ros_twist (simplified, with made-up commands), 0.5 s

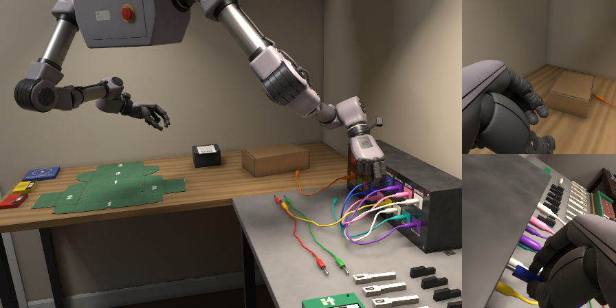R 200 -655 138, 6 -9 -99, -84 -54 0, 6, tips 15 39 122, 22 61 125, 5 59 124, -12 43 56, -28 40 51. L 257 132 253, 11 -66 -75, -97 8 -21, 22, tips 15 -28 124, 22 -65 125, 5 -66 125, -11 -40 66, -27 -38 59. Base. Camera -1008 -811 596, 85 44 -29, 45 -89 -6

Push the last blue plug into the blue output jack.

right_twist: {linear: {x: -0.007, y: 0.001, z: -0.005}, angular: {x: 0.00, y: 0.00, z: 0.00}}
right_gripper: {position: 0.000}
right_thumb: {thumb_x: 0.000, thumb_y: 0.010, thumb_z: -0.006}
right_index: {index_x: -0.002, index_y: -0.006, index_z: -0.004}
right_middle: {middle_x: 0.000, middle_y: -0.004, middle_z: -0.003}
right_ring: {ring_x: 0.000, ring_y: 0.000, ring_z: 0.000}
right_little: {little_x: 0.000, little_y: 0.000, little_z: 0.000}
left_twist: {linear: {x: 0.000, y: 0.000, z: 0.000}, angular: {x: 0.00, y: 0.00, z: 0.00}}
left_gripper: {position: 0.022}
left_thumb: {thumb_x: 0.000, thumb_y: 0.000, thumb_z: 0.000}
left_index: {index_x: 0.000, index_y: 0.000, index_z: 0.000}
left_middle: {middle_x: 0.000, middle_y: 0.000, middle_z: 0.000}
left_ring: {ring_x: 0.000, ring_y: 0.000, ring_z: 0.000}
left_little: {little_x: 0.000, little_y: 0.000, little_z: 0.000}
cmd_vel: {linear: {x: 0.000, y: 0.000}, angular: {z: 0.000}}
